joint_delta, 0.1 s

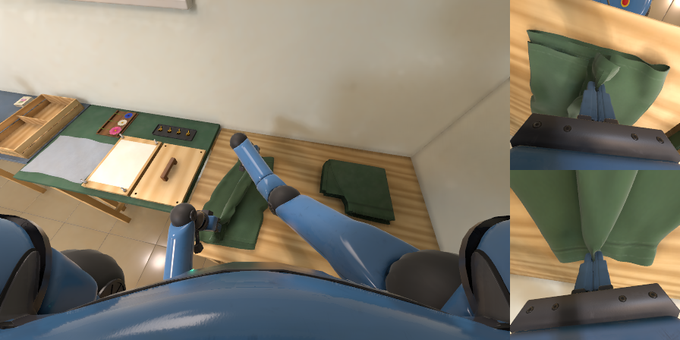R joints -29 40 48 -24 -81 36, 654 2 872, 31 -28 -91, 13 96 -26, 4. L joints 1 -25 132 17 -102 -3, 295 156 878, 9 -28 -96, 13 96 -26, 4. Torso joints 711. Base. Head 0 57. Camera 100 0 1624, 54 0 -84, 0 -100 0

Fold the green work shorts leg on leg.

R487532421482531530496 L552519461519479453501 B500500500
